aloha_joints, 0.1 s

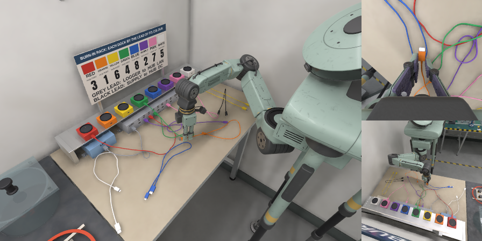R joints 44 109 -71 126 116 -93 25, 549 144 916, 0 0 -100, 87 -50 0, 15. Torso joints 580. Base. Camera 150 638 1582, 49 -56 -67, -76 -66 -1
[0.768, 1.905, -1.245, 2.196, 2.032, -1.629, 0.444, 0.12, 0.580, 0.000, 0.000, 0.000]

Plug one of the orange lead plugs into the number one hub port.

[0.660, 1.935, -1.274, 2.123, 2.030, -1.616, 0.520, 0.07, 0.580, 0.000, 0.000, 0.000]
